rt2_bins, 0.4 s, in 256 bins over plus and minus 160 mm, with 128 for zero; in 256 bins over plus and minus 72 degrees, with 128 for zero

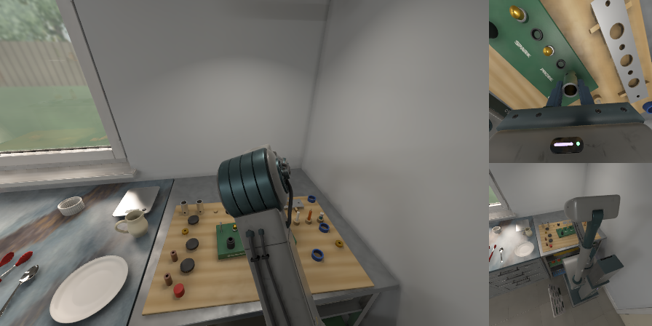R 543 -49 1001, 1 0 -100, 87 -49 1, 29. Base. Camera 13 137 1539, 87 -13 -48, -14 -99 0

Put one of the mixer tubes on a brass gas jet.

0 128 128 128 128 128 128 158 128 128 128
